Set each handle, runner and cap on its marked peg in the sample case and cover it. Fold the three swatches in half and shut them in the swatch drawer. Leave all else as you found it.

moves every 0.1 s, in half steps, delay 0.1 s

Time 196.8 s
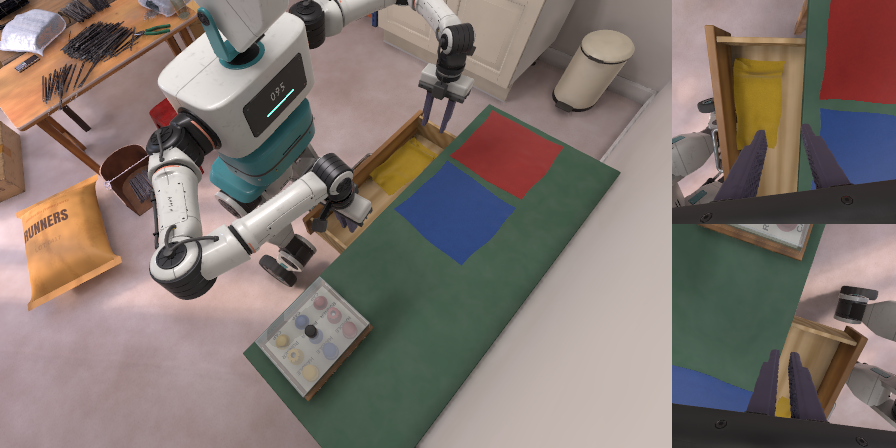C563 R490699347506599509417500556013e426628296 L553704430493599492583501444046e534644506

R496498498 L497498499
R496500498 L496498498
hold
hold
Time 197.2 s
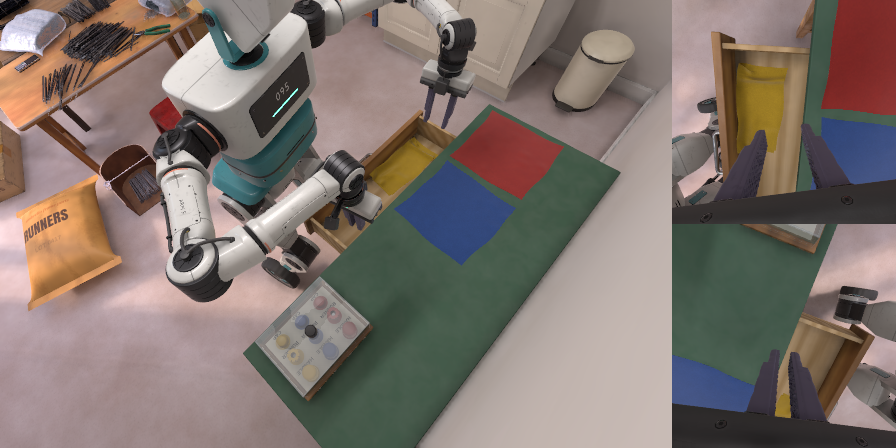C563 R493698348506599509416500554013e430628295 L554704432494599492584501446046e533644508

hold
hold
R514504503500502500533 L507504489500502500500
R532510506500504500500 L516506473500504500500
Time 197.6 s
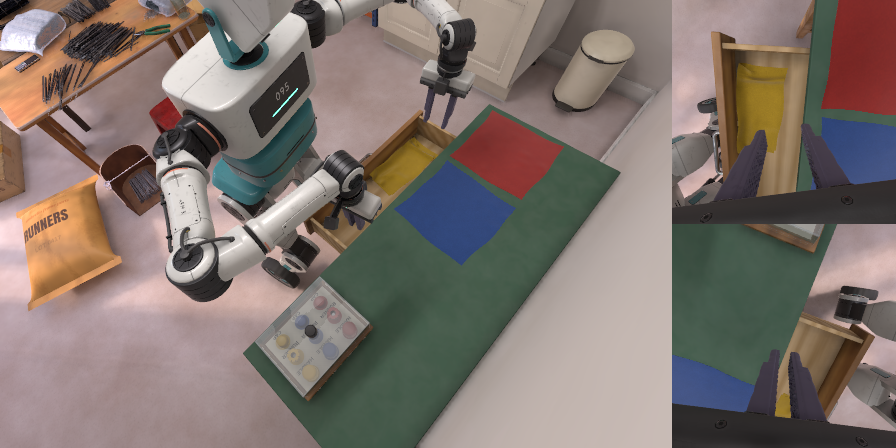C563 R494699348506599509416500555013e431629296 L555704431494599492584501445046e534644507

R550516509500508500500 L526510458500508500500
R563520511500510500500 L530514446500510500500
R574524513500510500500 L536516436500510500500
R582526515500512500500 L541518430499512498500
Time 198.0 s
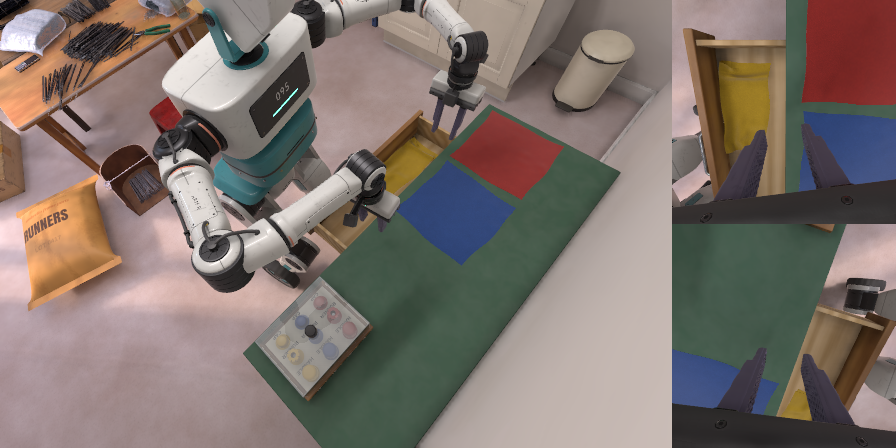C563 R508703350506599509420499560046e443631301 L561707420493599493580501440046e540646495

R585526516499512498500 L543518429499514498500
R585526516499512498500 L543516429499512498500
R584528514501512497500 L542516427499512498500
R584528514501514497500 L542518427499514498500
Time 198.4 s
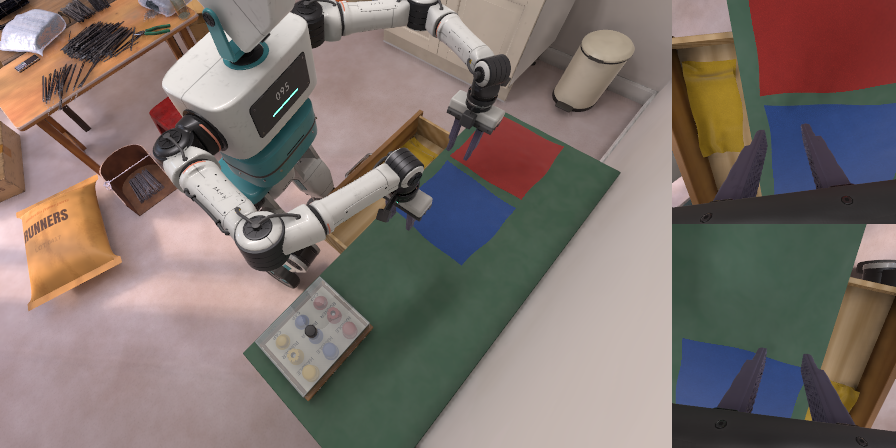C563 R527709354506599508426499568046e457635312 L571711404492599493573501432046e544648476

R581534513499514498500 L541526433499512498500
R575542510499512498500 L539536438498512497500
R559550504 L532546452
R542554500 L524550466499502498500
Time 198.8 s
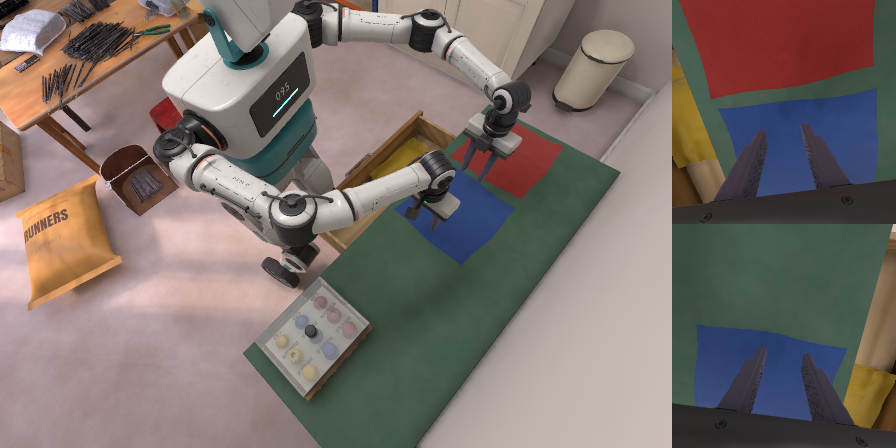C563 R542718356506600507432499573046e468642326 L579719391492599493567501426046e544650458

R527550498499502498500 L518548480
R514544496 L512542488
R509534495 L507530493
R504524495 L502522496
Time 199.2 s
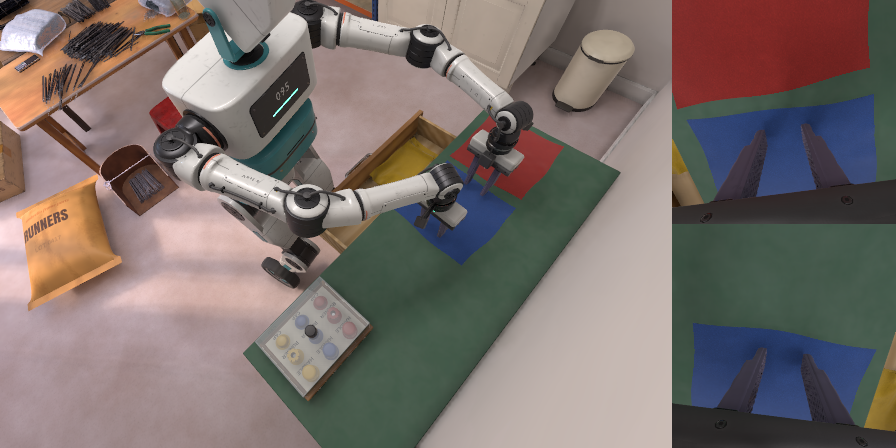C563 R546728355507600507433499574046e470648331 L581728387492599493567501426046e542654451

R502512499 L502512499
hold
R500500500
hold
hold
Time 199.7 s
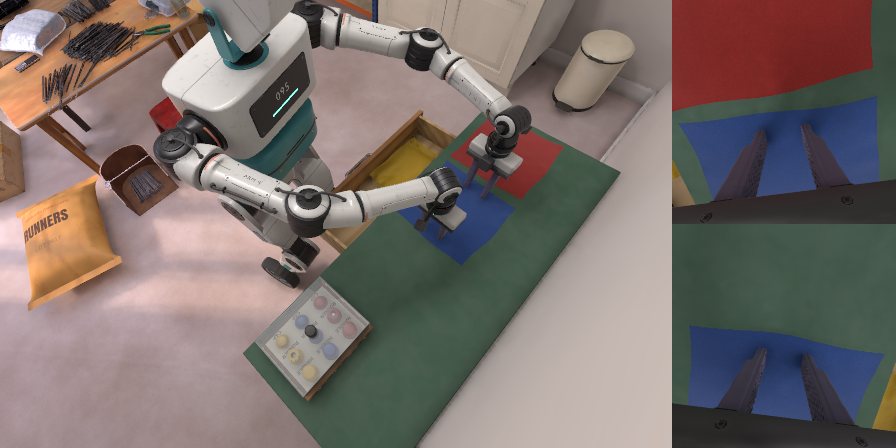C563 R546730355507599507433500574046e470649331 L582730387492599493567500426046e542655451

R500504500 L500502500
R500508500 L500504500
R500508500 L500506500
R500508500
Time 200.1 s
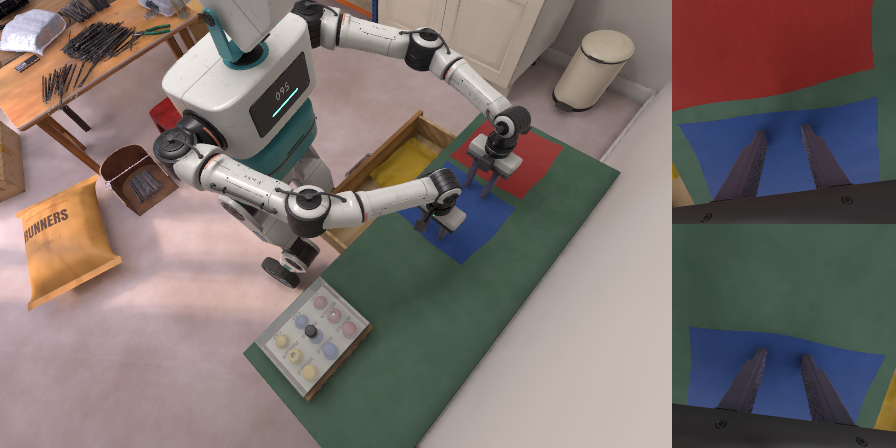C563 R547730355507599507433500574046e470649331 L582730387492599493568500426046e542655451

hold
L500506500
R500508500502500499500
hold
L500508500
R500506500
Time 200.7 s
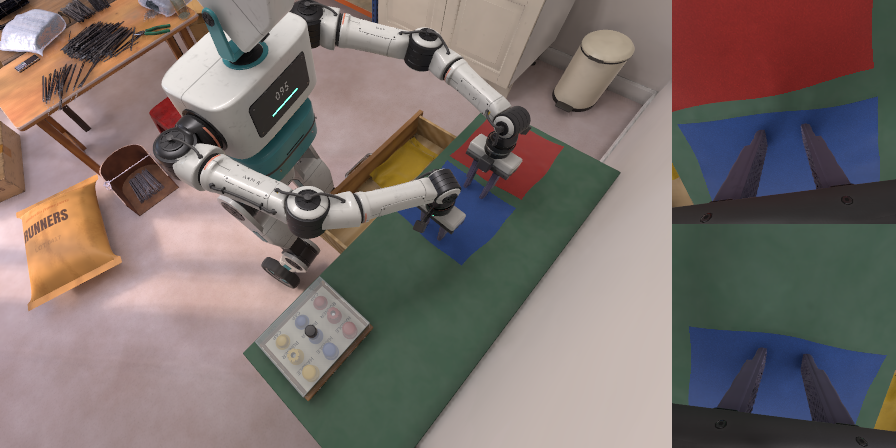C563 R547730355508599507433500574046e470649331 L582730387493599493568500426046e542655451

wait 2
R500506500500500500497 L500508500500500500497
R500508500
L500506500
hold
R500508500500500500497 L502508499500500500497
hold
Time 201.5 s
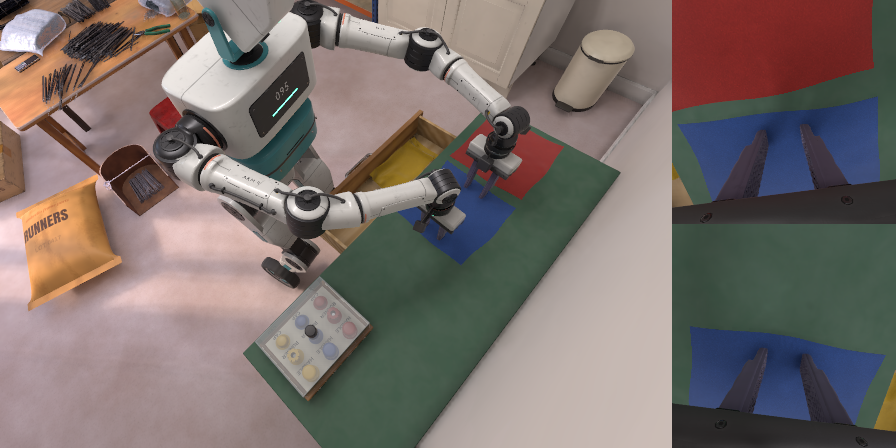C563 R547730355508599507433500574041e470649330 L582730387493599493568500426041e542655451

R502506499500500500497 L500508500500500500497
R502508499
R500508500500500500497 L500506500499500503497
hold
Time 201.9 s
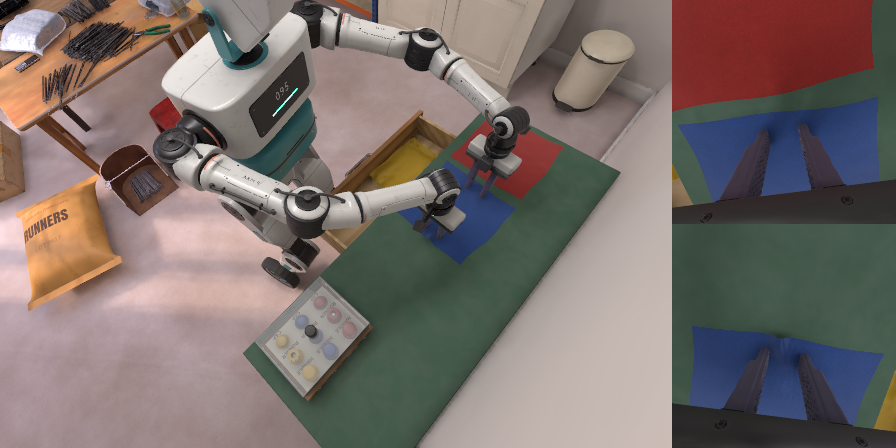C563 R547730355508599507433500574037e470649330 L581730387493600493568500426036e542655451

R500508500500498500497 L500508500500500500497
L500508500
R502508499500500500497 L500508500500500500497
hold
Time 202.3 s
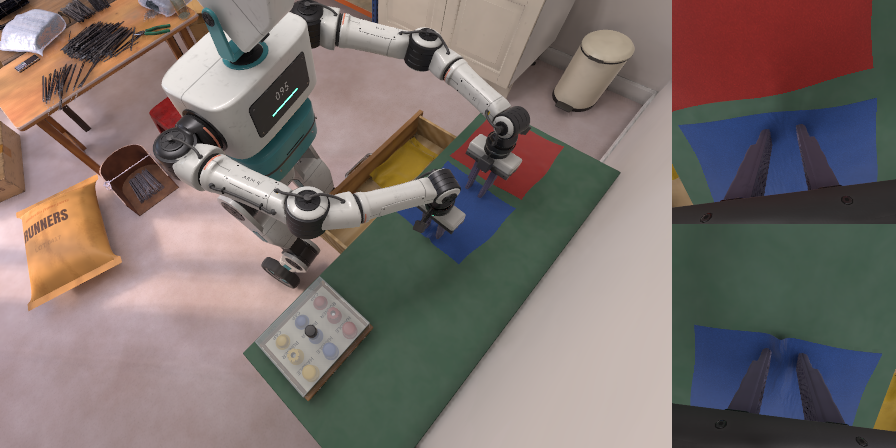C563 R547730355508599507432500574034e470649330 L582730387493599493568500426033e542655451

R501508497500500500497 L500508500501500502497
hold
R499508498498500501497 L500506500500500500497
hold
